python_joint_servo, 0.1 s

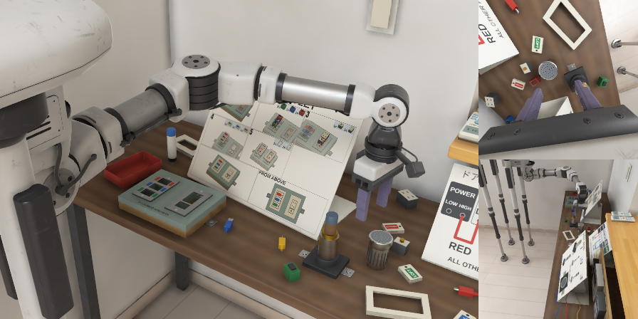R joints 0 98 95 74 82 87 -150, 735 -368 849, 0 1 -100, -97 23 0, 63. Torso joints 559. Base. Camera -171 -617 1459, 74 46 -49, 54 -84 2
arm.servo_j([0.000, 1.705, 1.662, 1.289, 1.423, 1.527, -2.619])
arm.gripper.move(0.063)
torso.move(0.559)
base.move(0.000, 0.000, 0.000)

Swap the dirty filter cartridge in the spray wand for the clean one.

arm.servo_j([-0.142, 1.727, 1.639, 1.502, 1.408, 1.521, -2.603])
arm.gripper.move(0.052)
